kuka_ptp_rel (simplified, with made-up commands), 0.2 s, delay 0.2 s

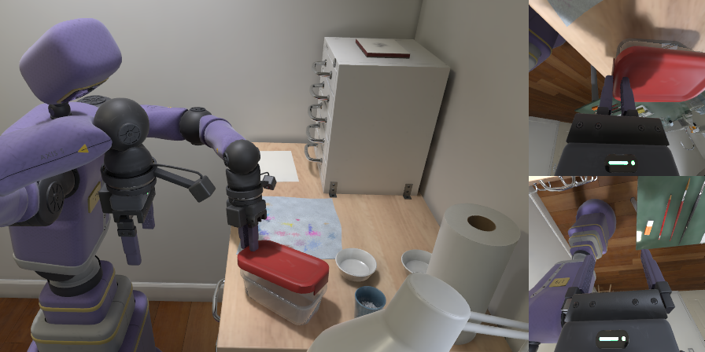R joints 10 121 25 113 129 -99 33, 275 -265 238, 0 0 -100, 0 -100 0, 68. L joints 98 0 -81 67 -94 84 -59, 426 -99 90, 9 -23 -97, 80 -56 21, 11. Torso joints 255. Camera 445 -721 624, 1 85 -52, 100 0 3

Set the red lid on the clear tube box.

R: PTP_REL {A1 -0.03, A2 -0.02, A3 -0.02, A4 -0.05, A5 -0.03, A6 0.00, A7 -0.06}
L: PTP_REL {A1 0.58, A2 -3.74, A3 0.19, A4 -7.75, A5 1.23, A6 1.31, A7 -3.85}
L: GRIP(0.0)
